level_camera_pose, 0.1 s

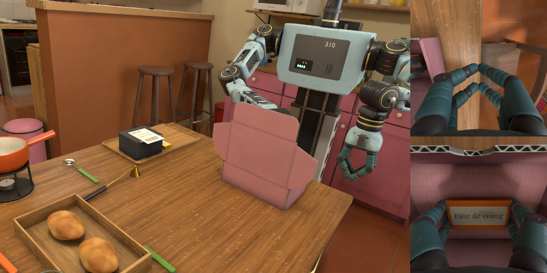R 243 502 834, 0 100 0, 78 0 -62, 95, tips 19 -55 132, 19 56 133, -19 55 132, -19 -55 132. L 443 371 704, 0 100 0, 78 0 -62, 0, tips 19 6 131, 19 -7 130, -19 -7 130, -19 6 130. Base. Camera 521, 4 39 92, 100 -10 0
R561626459500600500578500438095t500500500i500500500m500500500r500500500 L611593426500600500578500438000t500500500i500500500m500500500r500500500 B500500500

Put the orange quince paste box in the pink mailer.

R560625459500600500578500438080t500506501i500489502m500489502r500512502 Lt500497499i500504499m500503499r500496499
